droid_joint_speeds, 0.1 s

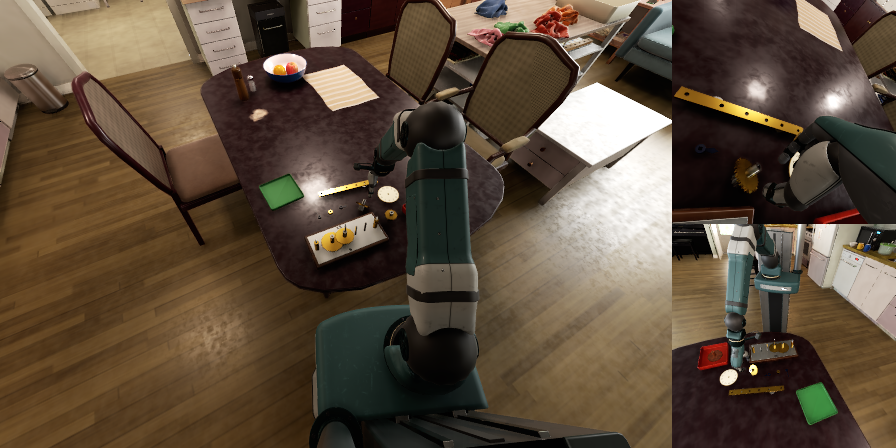R joints 4 52 90 18 10, 644 -15 94, -29 12 -95, 93 -20 -31, 19, tips 15 23 124, 15 71 125, 6 44 74. Torso joints 675. Base. Camera 10 167 863, 54 -4 -84, -8 -100 0

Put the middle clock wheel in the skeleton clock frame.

[0.00, 0.04, -0.08, 0.09, 0.02, 0.81, 0.000, 0.000, 0.000, 0.000, 0.000, 0.000, 0.000, 0.000, 0.000, 0.000, 0.000, 0.000, 0.00]
